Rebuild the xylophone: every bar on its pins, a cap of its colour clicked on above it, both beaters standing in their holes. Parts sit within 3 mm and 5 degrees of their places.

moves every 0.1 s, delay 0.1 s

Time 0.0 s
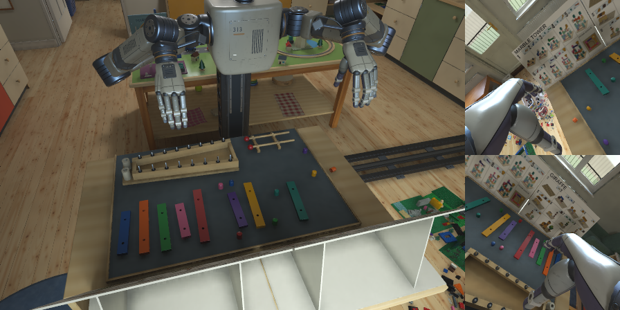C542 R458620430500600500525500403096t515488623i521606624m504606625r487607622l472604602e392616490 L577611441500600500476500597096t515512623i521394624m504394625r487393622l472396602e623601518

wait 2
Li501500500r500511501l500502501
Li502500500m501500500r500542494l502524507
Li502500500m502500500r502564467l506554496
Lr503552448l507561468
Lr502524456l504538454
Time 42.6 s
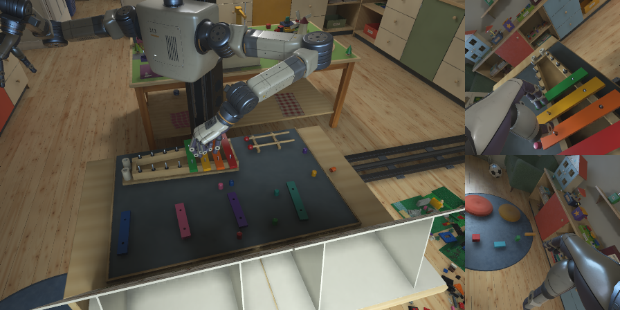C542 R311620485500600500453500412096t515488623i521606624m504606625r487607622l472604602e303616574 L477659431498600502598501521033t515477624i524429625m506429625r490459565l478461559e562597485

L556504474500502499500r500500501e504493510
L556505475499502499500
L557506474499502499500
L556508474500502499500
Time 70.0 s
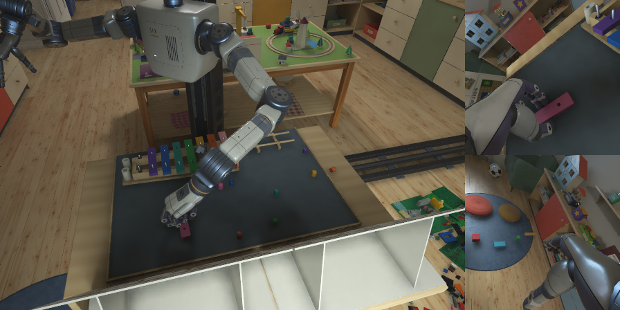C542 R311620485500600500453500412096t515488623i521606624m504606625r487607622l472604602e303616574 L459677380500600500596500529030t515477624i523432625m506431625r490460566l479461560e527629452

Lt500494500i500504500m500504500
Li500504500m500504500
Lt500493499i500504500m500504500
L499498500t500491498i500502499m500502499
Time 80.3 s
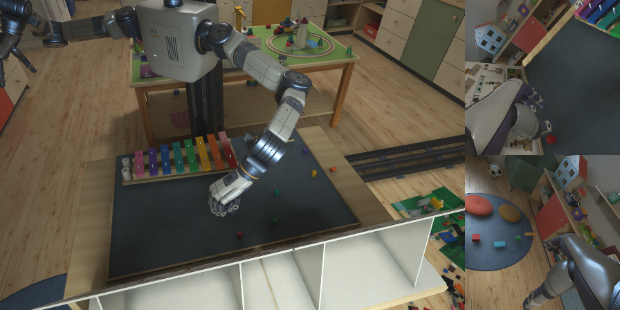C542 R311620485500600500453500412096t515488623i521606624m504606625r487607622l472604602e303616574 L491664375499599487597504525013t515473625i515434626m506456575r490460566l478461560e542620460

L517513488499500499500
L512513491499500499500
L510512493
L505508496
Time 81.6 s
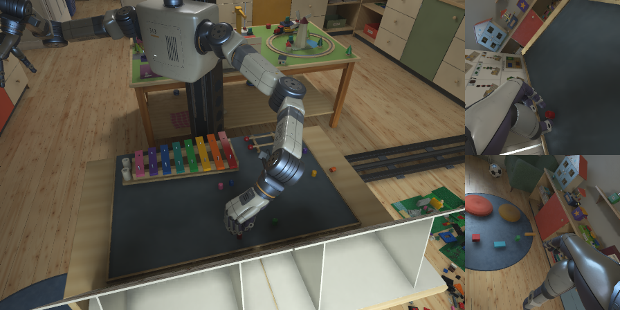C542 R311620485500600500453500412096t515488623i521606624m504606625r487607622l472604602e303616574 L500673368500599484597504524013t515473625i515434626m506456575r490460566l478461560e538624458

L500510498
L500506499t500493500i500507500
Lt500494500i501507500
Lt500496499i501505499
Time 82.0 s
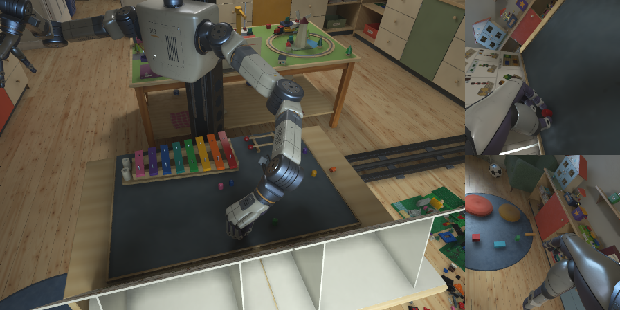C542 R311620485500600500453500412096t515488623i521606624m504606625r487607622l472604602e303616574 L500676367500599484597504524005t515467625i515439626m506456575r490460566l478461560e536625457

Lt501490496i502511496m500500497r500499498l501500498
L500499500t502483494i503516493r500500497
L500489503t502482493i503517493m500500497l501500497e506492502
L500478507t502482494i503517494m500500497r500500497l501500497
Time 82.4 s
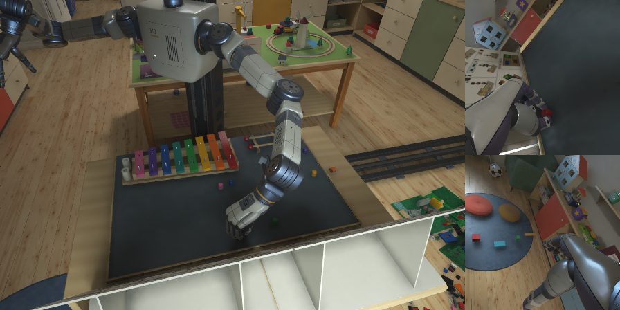C542 R311620485500600500453500412096t515488623i521606624m504606625r487607622l472604602e303616574 L500676367500599484597504524002t515466624i516441625m506456572r490460564l479461558e536625457

L499470515i502517494m500500497r500500497
L498470525500502501500m500500497r500500497l500500498
L497472538500504501500m500500497r500500497l500500498
L495475550500506501500
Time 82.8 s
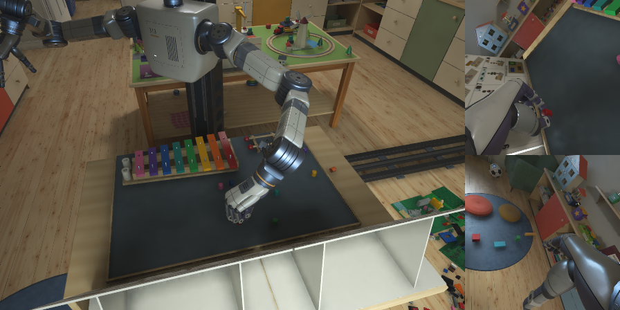C542 R311620485500600500453500412096t515488623i521606624m504606625r487607622l472604602e303616574 L499666374500599484597504523002t515465624i516441626m506456569r491460561l479461555e543620461

L494480557501507500500m500500497r500500497l500499498
L493483560501507501500
L493487560501507501500m500500497r499499498l500499498
L493489560500507501500
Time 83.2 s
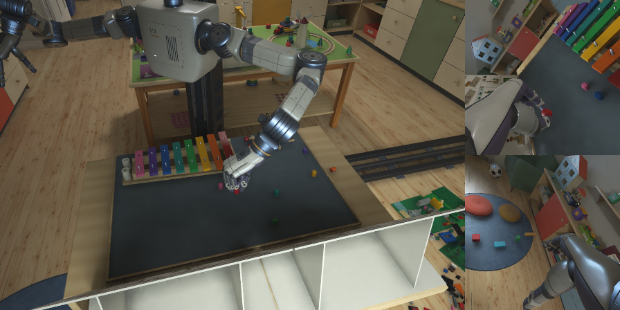C542 R311620485500600500453500412096t515488623i521606624m504606625r487607622l472604602e303616574 L497658395498599484599504515002t515465624i516441626m507456566r491460558l479460553e556609474

L493493561500508501500
L493495561501508501500m500499498r500499499l500499499
L494500560501508501500e510468535
L494504556501507501500
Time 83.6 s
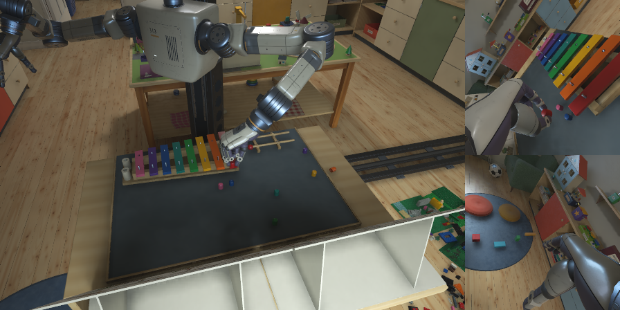C542 R311620485500600500453500412096t515488623i521606624m504606625r487607622l472604602e303616574 L495655418496599484600505505002t515465624i516441626m507455563r490459557l478459552e563592489

L495511544500506501500r500498499
L497514530
L498512514
hold
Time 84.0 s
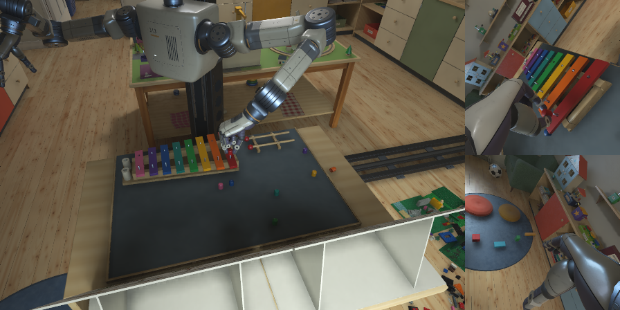C542 R311620485500600500453500412096t515488623i521606624m504606625r487607622l472604602e303616574 L493659434494599484600506498003t515465624i516441626m507455563r490457556l478459551e566585498

hold
hold
hold
L501500500501501500500
hold
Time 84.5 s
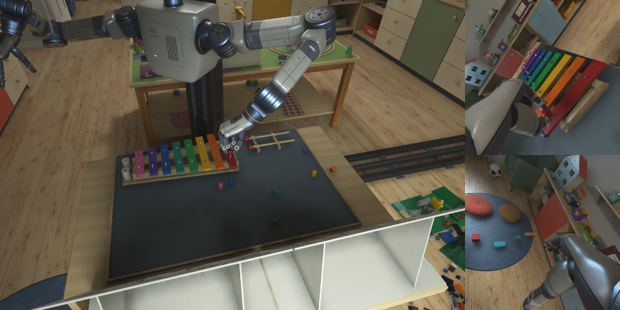C542 R311620485500600500453500412096t515488623i521606624m504606625r487607622l472604602e303616574 L493660434494599485600506498003t515465624i516441626m507455563r490457556l478459551e566585499

L501502499
L500504499
L500506500
L500506500
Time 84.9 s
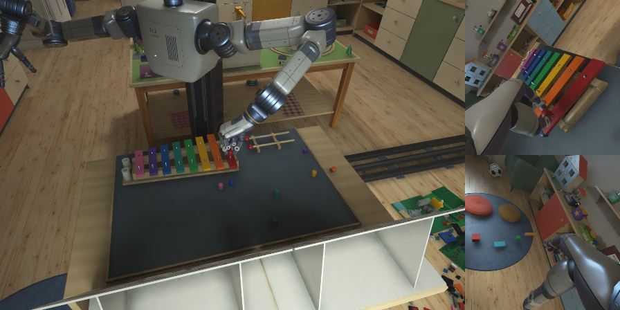C542 R311620485500600500453500412096t515488623i521606624m504606625r487607622l472604602e303616574 L493661434494599485600506498003t515465624i516441626m507455563r490457556l478459551e566585498

L500506500
L500506500
L500505500
hold
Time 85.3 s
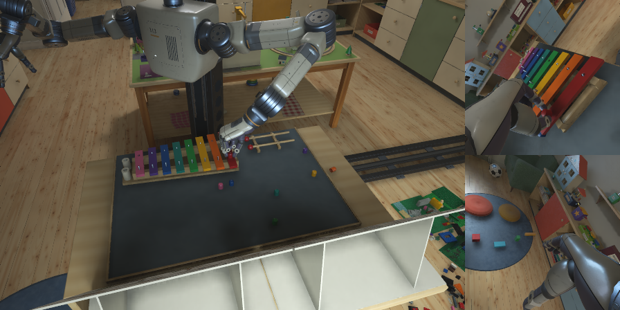C542 R311620485500600500453500412096t515488623i521606624m504606625r487607622l472604602e303616574 L493663434494599486600506498003t515465624i516441626m507455563r490457556l478459551e565586497

hold
hold
Lt501491497i502509497
Lt500501500i500501500
Lt500502500i500498500
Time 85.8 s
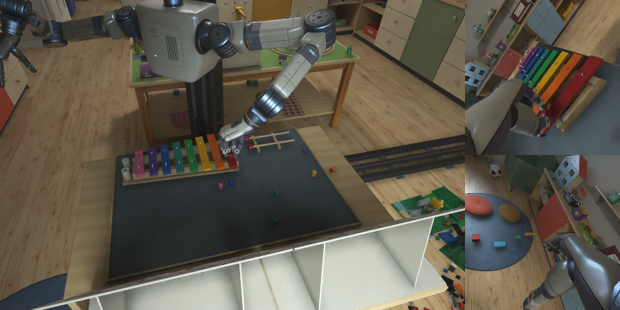C542 R311620485500600500453500412096t515488623i521606624m504606625r487607622l472604602e303616574 L493663434494599485600506498003t515466624i516441626m507455563r490457556l478459551e565586497

Lt500504500i499496500
Lt500507500i499492500m500500502r500501502l500501502
Li499493500m500503504r500503503l501503503
Lt500503500i500496500m500501505r500502506l500502505
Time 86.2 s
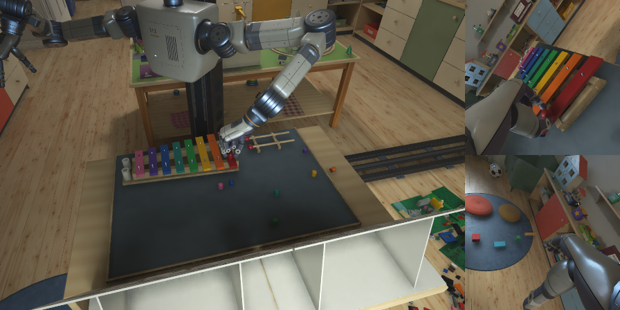C542 R311620485500600500453500412096t515488623i521606624m504606625r487607622l472604602e303616574 L493663434494599485600506498009t515470624i515437626m507455563r490457556l478459551e565586497

Lm500502505r500501504
Li500501500m500500507r500500503l500500502
Lr500500502l501500502
L500498500m499499504r500500502
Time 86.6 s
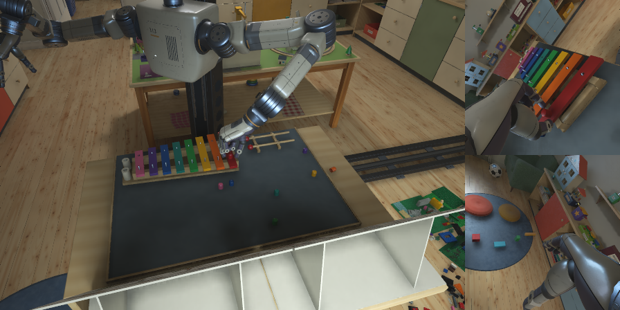C542 R311620485500600500453500412096t515488623i521606624m504606625r487607622l472604602e303616574 L493663434494599485600506498013t515473624i515432626m507457570r490460562l478461556e565586497

L500495500r500500502
L500491500m500499501r500500502l500500502
L500489500m500500501r500500502
L504490499503500500500r500500502
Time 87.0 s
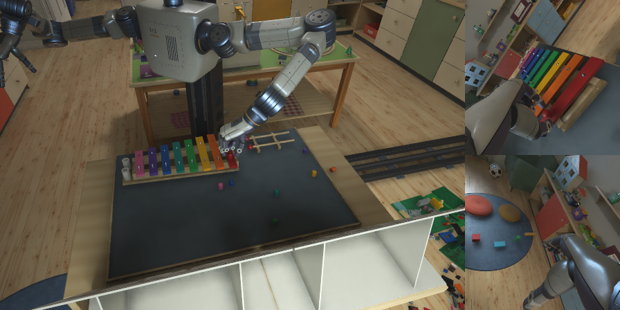C542 R311620485500600500453500412096t515488623i521606624m504606625r487607622l472604602e303616574 L493662434494599485600506498014t515473624i515433626m506457573r490460564l479461558e566585498

L510493498508500500500
L514496497511500500500
L514499497511500500500
L510501497508500500500
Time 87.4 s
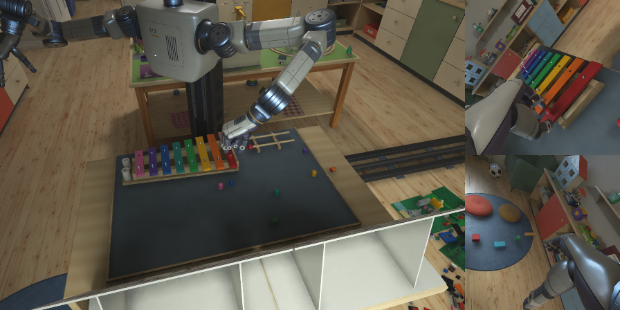C542 R311620485500600500453500412096t515488623i521606624m504606625r487607622l472604602e303616574 L496659434494600493600506498013t515473624i515433626m506457574r490460566l479461559e565586497

L505504499
L502506499
L501509500
L501512500
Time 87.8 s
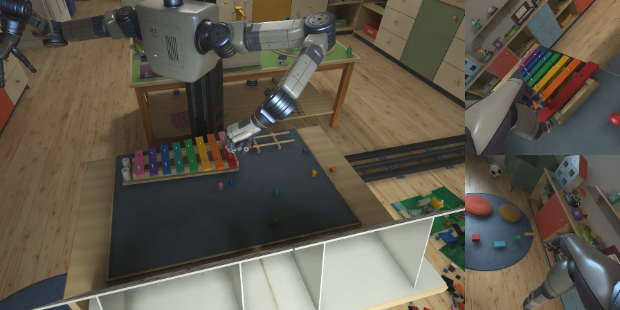C542 R311620485500600500453500412096t515488623i521606624m504606625r487607622l472604602e303616574 L498659433494600500600506498013t515473624i515433626m506457574r490460566l479461559e565587495

L501515499
L502517499i500499500
hold
hold
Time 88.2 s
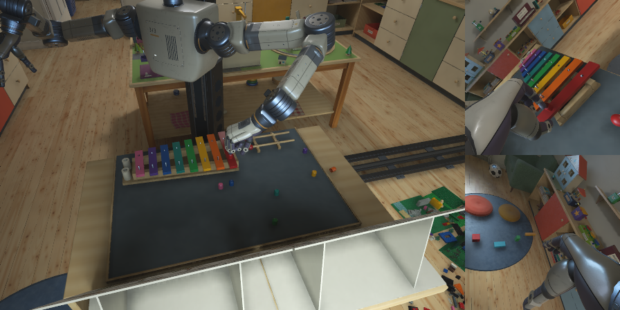C542 R311620486500600500453500412096t515488623i521606624m504606625r487607622l472604602e303616574 L498660434492600500600508499012t515473624i515435625m506457574r490460566l479461559e565588495

Li500498501
Li500497501
hold
L503511500
L503506500i499497502
L502502500
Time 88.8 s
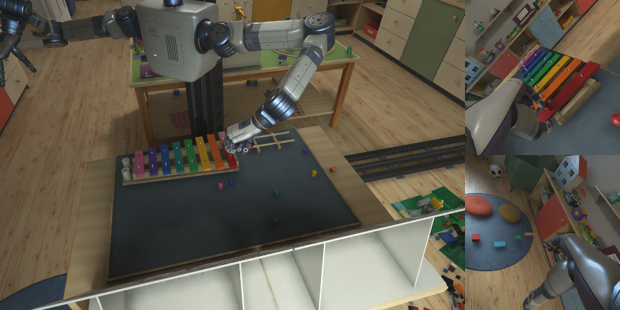C542 R311620486500600500453500412096t515488623i521606624m504606625r487607622l472604602e303616574 L498660433492600500600508498013t515473624i515434624m506457574r490460566l479461559e565588495

L502498500
L508491500
L517485499i500499501
L534485497i500501500
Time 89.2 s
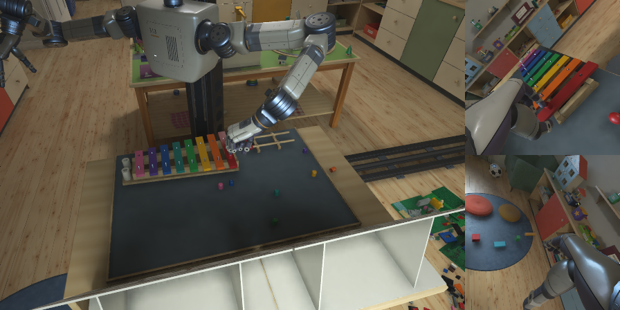C542 R311620485500600500453500412096t515488623i521606624m504606625r487607622l472604602e303616574 L499659434493600501600507498014t515473624i515431626m506457574r490460566l479461559e565587496

L549492495500500499500i500502499
L560500494
L563506494
L563510494500500499500
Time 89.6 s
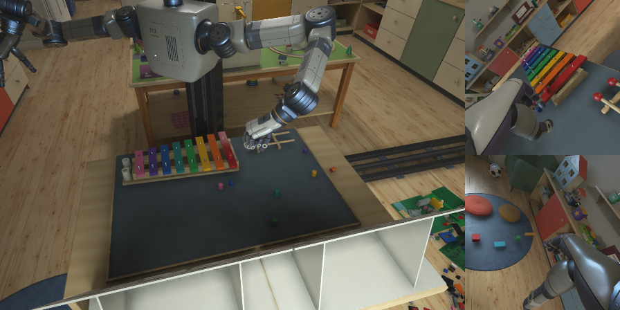C542 R311620485500600500453500412096t515488623i521606624m504606625r487607622l472604602e303616574 L516655432494600500600506498013t515473624i515433625m506457574r490460566l479461559e566584501

L562512494
L561515494
L561519494
L558522494
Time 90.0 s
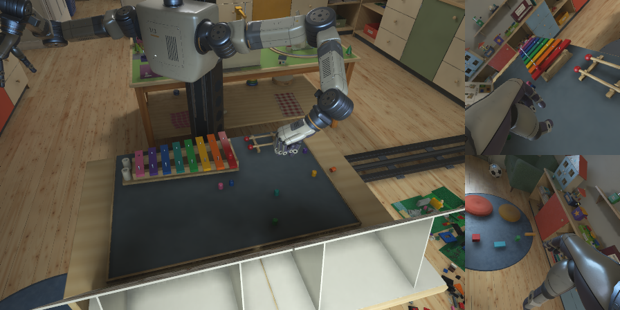C542 R311620485500600500453500412096t515488623i521606624m504606625r487607622l472604602e303616574 L540659429495600500600505499013t515473624i515433625m506457574r490460566l479461559e567586501

L555525494500500498500
L542525496
L527523498
L512515499
